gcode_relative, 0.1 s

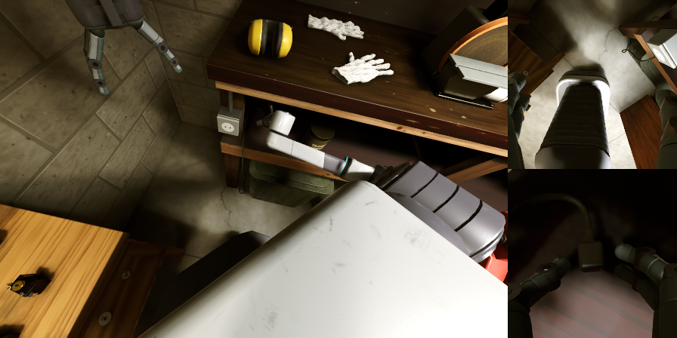R 588 -489 45, 64 -33 -70, -28 -94 19, 44, tips 0 -31 145, 12 31 146, -12 31 146. L 563 -58 409, 0 0 -100, 0 -100 0, 126, tips 0 75 145, 12 -74 147, -12 -74 147. Camera 167 -45 658, 33 -34 -88, -55 -83 12

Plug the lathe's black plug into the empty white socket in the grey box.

T1 G91 G1 X1.8 Y-0.9 Z-0.8 A0.0 B0.0 C0.0 S45.6
